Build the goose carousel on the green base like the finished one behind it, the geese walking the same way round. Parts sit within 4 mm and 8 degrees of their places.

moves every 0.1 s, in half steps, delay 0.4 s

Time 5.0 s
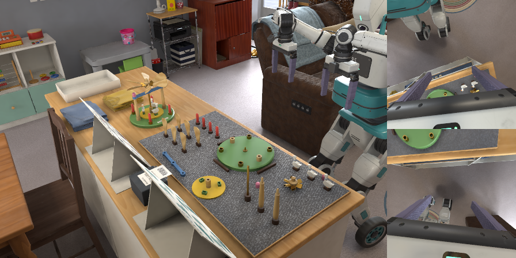C531 R595661633500600500464500593128e606607706 L630657553500600500536500407128e691603511

hold
R500496500 L500496500
R500482500e500482500 L500482500e500482500
R500466500e500464500 L500466500e500464500
R500454500e500456500 L500454500e500456500
R500448500e502456499 L500448500e500456503
R500454500e502458499 L500454500e501458502
R500460500e500462500 L500460500e500462500
R500464500e500462500 L500464500e499462498
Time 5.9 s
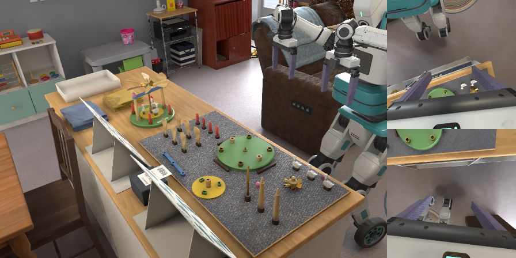C531 R595655633500600500464500593128e606603706 L630651553500600500536500407128e691599511

R500462500e500460500 L500462500e500460500
R500464500e500462500 L500464500e500462500
R500472500e498466501 L500472500e500466497
Re497480502 Le500480497
hold
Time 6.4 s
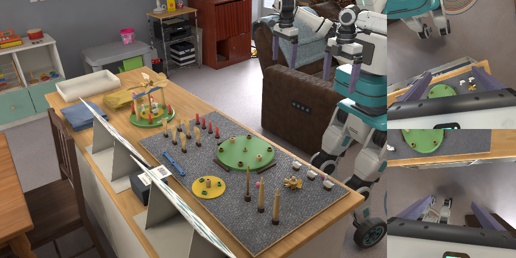C531 R595643633500600500464500593128e607591705 L630639553500600500536500407128e691587511

hold
hold
hold
B500500499
B500500490
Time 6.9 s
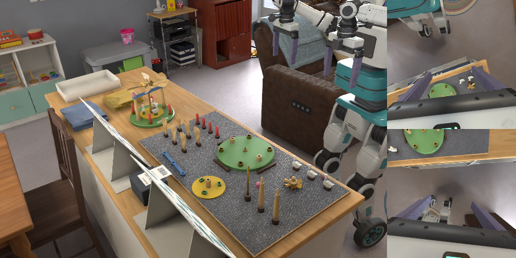C531 R595639633500600500464500593128e606584706 L630634553500600500536500407128e691580511

B500500476
R500500503 B500500468
B500500474
B501500489
B507500499
B518500502
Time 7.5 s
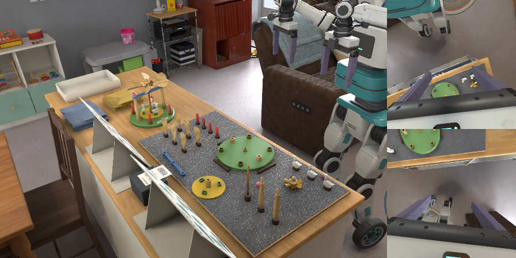C531 R595638638500600500468500595128e609584709 L626634556500600500532500405128e686580511

B529500501
B539500501
B547500501
R499500498 B554500501
B560500502
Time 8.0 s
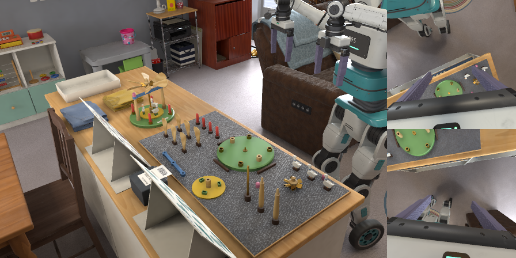C531 R591638640500600500471500596128e609584713 L619634558500600500529500404128e677580511

B563500502
B564500501
B564500501
B561500502
B557500502
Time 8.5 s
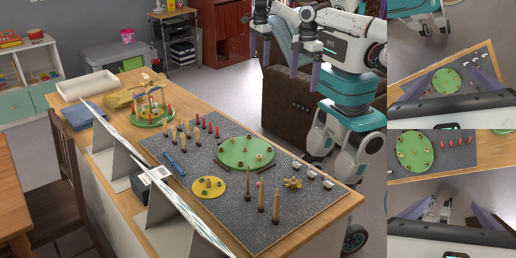C531 R562638631500600500471500596128e583584704 L591634549500600500529500404128e652580503

B551500501
B543500501
B534500501
B525500501
B514500500
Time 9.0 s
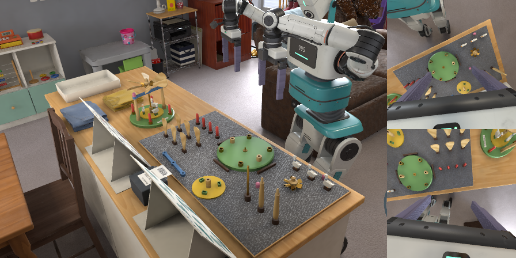C531 R529638620500600500470500595128e549584694 L559634538500600500530500405128e619580493

B504500502
B499500510
B499500524
R500500497 L500500497 B500500538
B501500550
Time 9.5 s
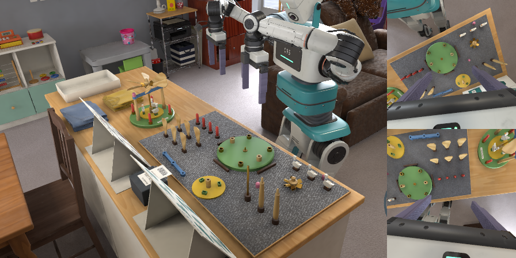C531 R515639616500600500470500595128e532584688 L545635534501600500530500405128e603580488

R500500497 B501500559
B501500566
L502500499 B500500570
R499500498 L502500499 B500500572
B500500570
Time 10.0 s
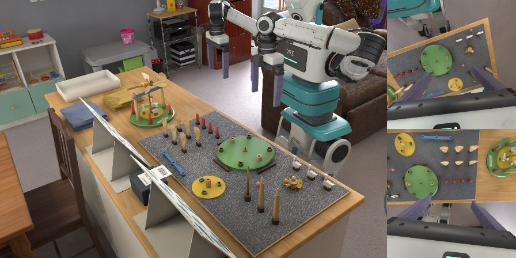C531 R516638601500600500458500591128e524584677 L556634524500600500542500409128e617580486

B500500566
B500500559
B500500549
L498500501 B500500538
R500500503 B500500525
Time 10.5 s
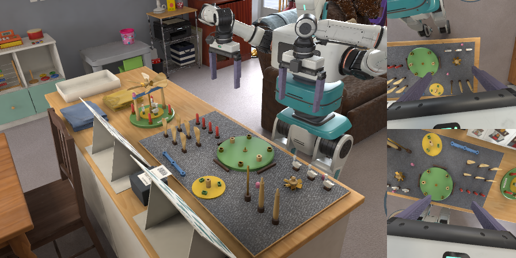C531 R522638571500600500435500576128e509584647 L582634508500600500565500424128e650581488

B500500511
R497500502 L497500502
hold
hold
hold
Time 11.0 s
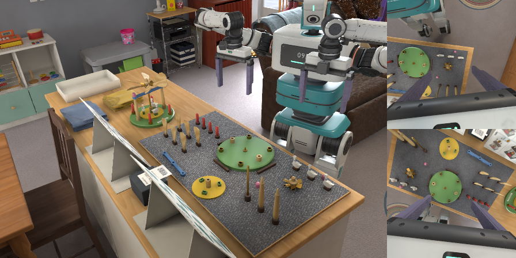C531 R529638556500600500424500565128e505584626 L598634503500600500576500435128e671580494

R492514486498502501460 L498514504500484500460
R484532470497504502460 L494532512500468500460
R476550451498504504460 L490552517500464500460
R468560440496504505460 L488564521500462500500
R466566434495506506460 L489568522500462500500e488504496
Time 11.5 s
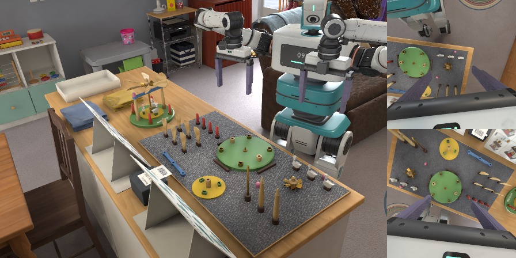C531 R528639556499600499425500566128e504585626 L597635504500600500579500439128e671580494

R466566434493508507460 L489568522501464502460e486504498
R464566435493508507460 L488568525501464502460e482506495
R464566435492506506473 L489568522501464502460e478508496
R464568435492506506500 L489568522500462500460
R464568435493506507500 L489568522500462500460
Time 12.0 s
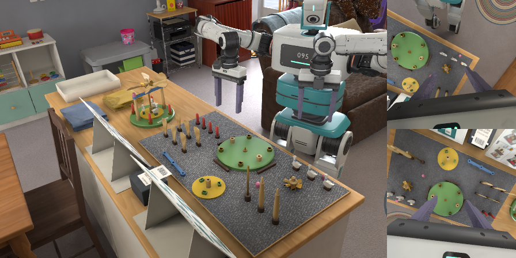C531 R521654541496600497428499569078e504590617 L594651508501600500595499467088e668582493

R465568436493506507500 L489568522501464502474
R465568436493506507500e517534451 L489570520501464502500
R465570436493506507500e522534451 L489570520500462500500
R465570436492506506500 L489568520500462500500
R466572441492508506500 L491570519501464502500
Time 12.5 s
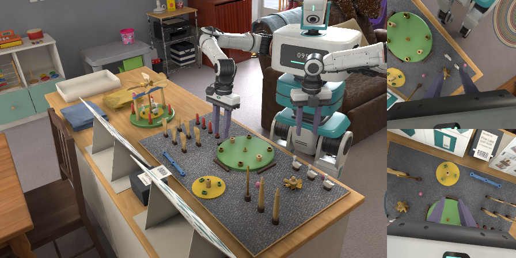C531 R511675522489599491433499574040e507601601 L591672515500600500600500506048e659585492

R469572446493508507500 L493568515500464503500e464514501
R477562460495504506500 L497554510498462501500
R484546477495502503500 L499538506500464500500
R490524490495502503500 L498520501501478502500
R498508497
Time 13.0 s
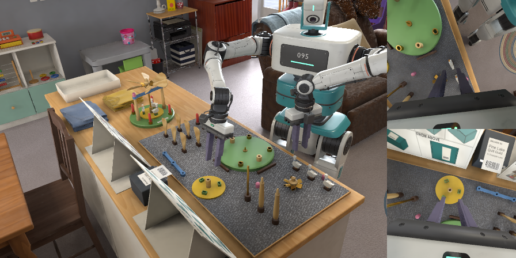C531 R502695505483598487438499578040e514614587 L588692520500600500591500541032e648589491

L500500500
R500498500500500500500
hold
R499504498
R495528493
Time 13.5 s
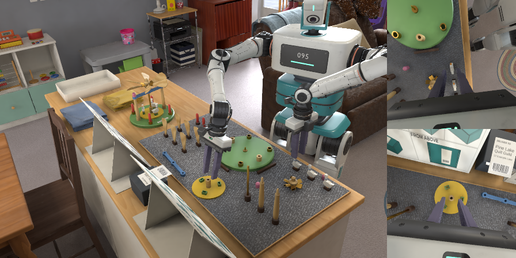C531 R499701502481597485439500579040e516618585 L588697521500600500583500556032e645591491

R492550489
R491550491
R494534495500502500500
R496516498
R499504498
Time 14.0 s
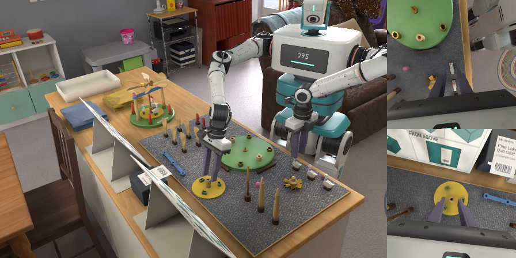C531 R499705501481597485439500579040e517620584 L588697521500600500583500556032e645591491

hold
R500500500500500500460
hold
hold
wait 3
R500496500
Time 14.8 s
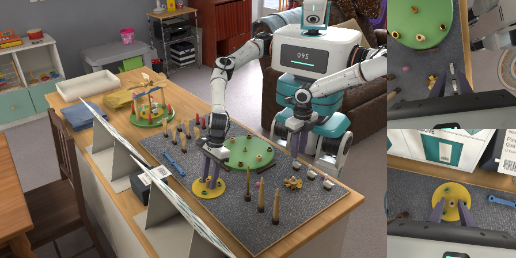C531 R498712500481597486439500579040e520626581 L588697521500600500583500556032e645591491

R500486500
R502472503500498500500
R522458524500492500500
R540452547500486500500
R552456564500482500500
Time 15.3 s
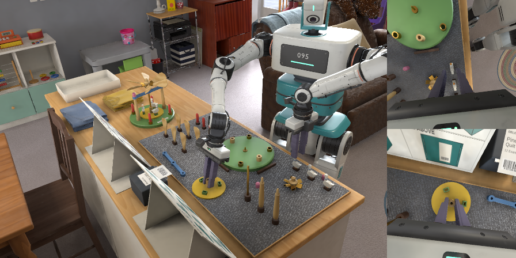C531 R497711500481597486439500579019e520626582 L588697521500600500583500556032e645591491

R559466571502482499500
R562472574502482499500
R563476576502482499500
R564480575502482499500e478470552
R564484575502482499500e483470549
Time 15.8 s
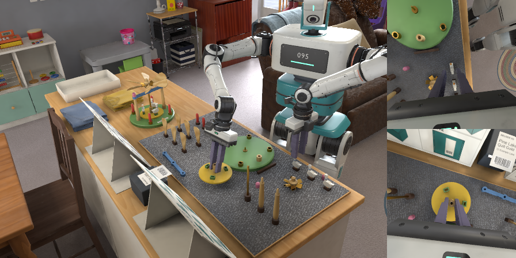C531 R508699513482597482430500571019e508612596 L588697521500600500583500556032e645591491

R566488576502482499500e487476544
R567494578503482498500e487484541
R564504577503480498500e488492538
R562514574502482499500e491498529
R548524554502486499500
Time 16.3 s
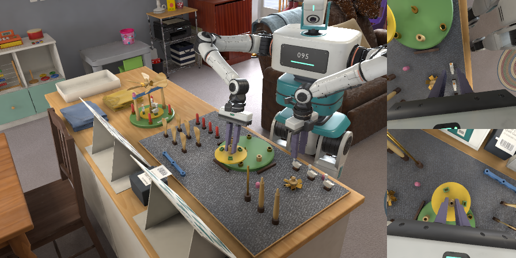C531 R524694532485597480419500559019e502605608 L588697521500600500583500556032e645591491

R530530533502488499500
R513522515
R503508505
hold
hold
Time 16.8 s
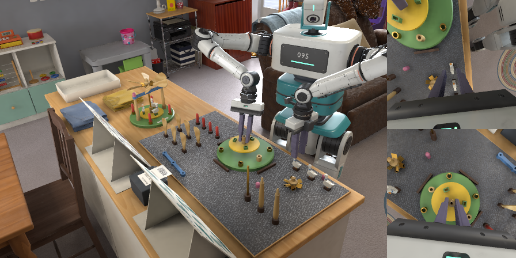C531 R539697550489597478411500545019e500604616 L588697521500600500583500556032e645591491

R498502501
R497508500 L500506500
R498516501 L501542502
R500522500 L501576502e478558486
R500526500 L501568502e481562487
R500524500 L500540500500500500500
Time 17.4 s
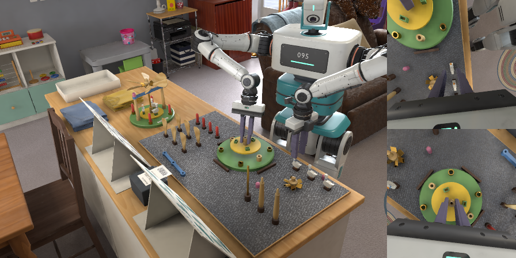C531 R540700552490597479410500544019e499605616 L588697521500600500583500556032e645591491

R500514500 L500516500
hold
hold
R500502500500500500515 L499500498500500500468
hold
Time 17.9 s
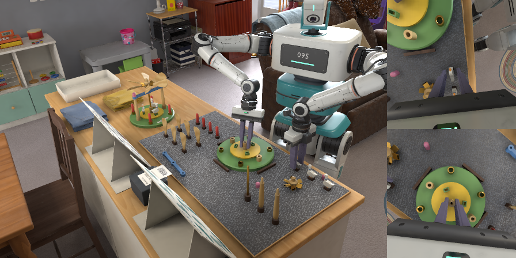C531 R540706552490597479410500544020e499609615 L588711521500600500583500556032e641601488

L500500500
hold
hold
hold
R501496502
R502486503
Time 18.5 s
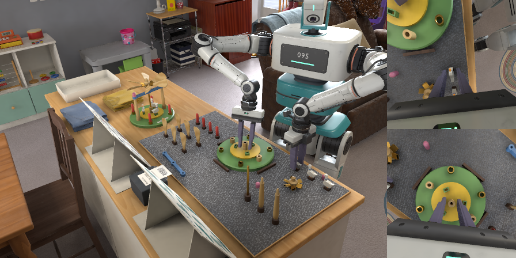C531 R540706551490597479410500544034e499609615 L588711521500600500583500556020e641602488

R502472506 L500496500
R503460508 L500476500
R502454513502502499496 L496454505
R483450539505512497500 L479444522
R461452566508520494500e489474586 L455444541
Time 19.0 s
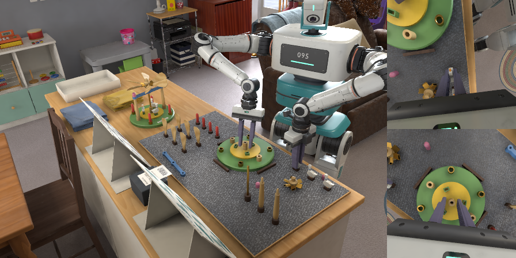C531 R540704552490597479410500544034e499608615 L588711521500600500583500556012e641602488

R446464579507522493500e491486606 L440456557
R439478584509524491500 L434468566
R435488585510526493500 L432476567
R434494583510524493500 L431482565e427496546
R434500583510524493500 L431488565e431500548
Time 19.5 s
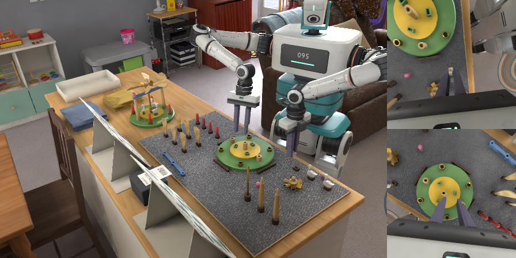C531 R535691563491598483415501553030e497602628 L581698527500600500583500556012e639596491

R432506584510524493500 L429492567e432508553
R432514581510524493500 L431504565e433518554
R439524577510524493500 L436516562e437522556
R454532557509520496500 L453528545e454526542
R472534534506514498500 L471532525
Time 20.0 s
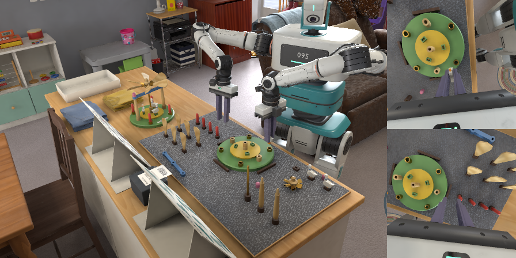C531 R516689586496600492430503571030e498607660 L562693546501600500583499556012e618594503

R489522515504506499500 L487520509
hold
hold
L502500499
L502502499
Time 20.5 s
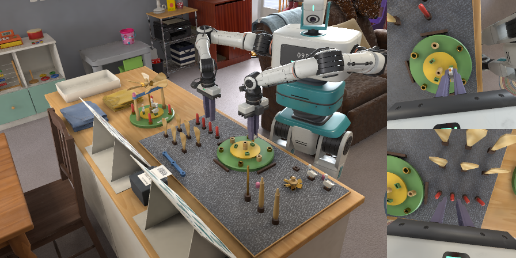C531 R504696601500600499444501583030e504615676 L549699558501600500583499556012e603601515

L500504500
L500508500
L502516499
L502520499
L501514502
hold
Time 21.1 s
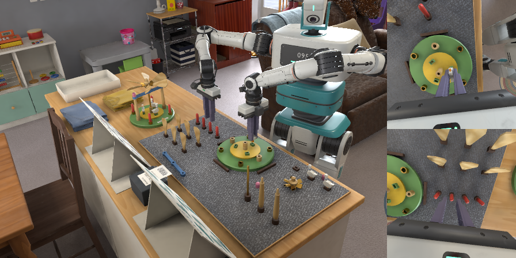C531 R504696602500600500444500583030e504615676 L549699558500600500583500556012e603601515

hold
hold
R499528498
R498554497
R497552500e493514490 L499506498
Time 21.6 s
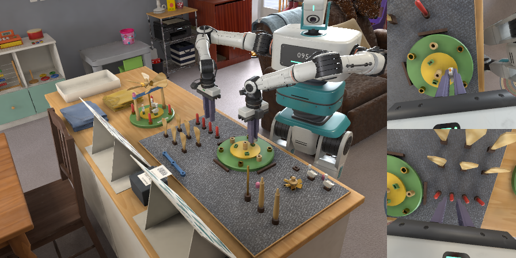C531 R504696602500600500444500583030e504615676 L549703558500600500583500556012e602603516

R500534500e496520498 L499510498
R500516500e500510500
R500504500498502501500 L500502500
hold
R500500500500500500470 L500500500500500500513
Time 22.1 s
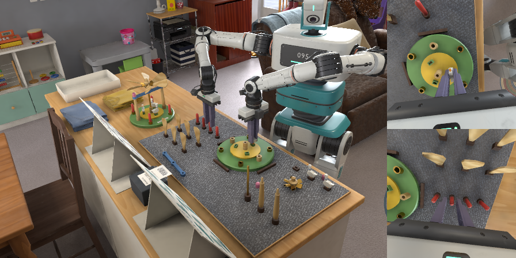C531 R503705601500600500443500582030e502617673 L549703558500600500583500556012e602603516

hold
hold
hold
hold
hold
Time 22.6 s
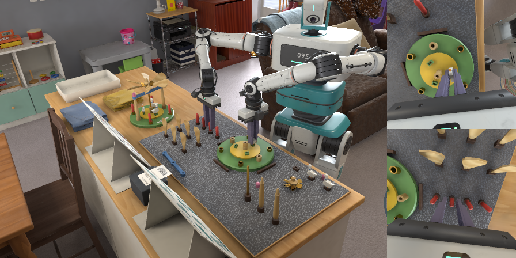C531 R503707601500600500444500583030e502618673 L549704558500600500583500556012e602604516

R500496500 L500498500
R500476500 L500480500
R499454496 L500460500
R485446471 L500442500
R473448443 L504432495500500500507
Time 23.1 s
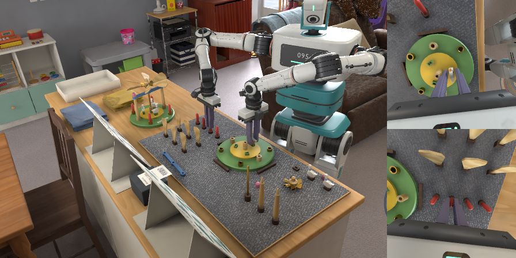C531 R503707601500600500444500583013e502618673 L549704558500600500583500556025e602604516

R472458422 L527440472
R480470412 L550454446
R493478407e478472406 L566472430
R508482407e485472405 L571488424
R525488410 L573498422
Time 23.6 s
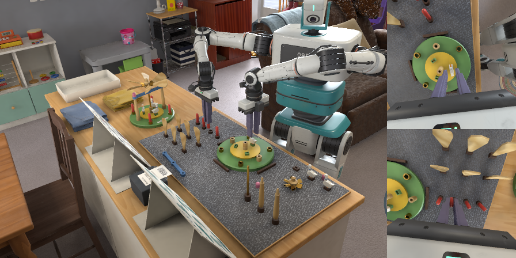C531 R499695593500600500444500583013e499614664 L550690557500600500583500556025e608595512

R540498414 L571502421e582492453
R553510422 L573508422e583496459
R559520434 L571512424499500498500e586504462
R548528457 L570516422e588510465
R530530477 L571520424e587516471
